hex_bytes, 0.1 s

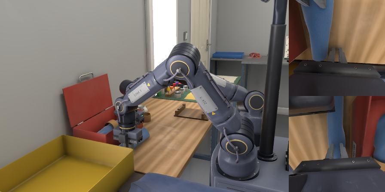R -75 511 1106, 0 100 0, -89 0 46, 18. L -83 541 983, 0 100 0, 89 0 -46, 11. Camera 560, -1 28 96, 100 4 0

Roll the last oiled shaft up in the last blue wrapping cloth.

8098327F8800800800D5E7FF7ED7FF800800800E6C
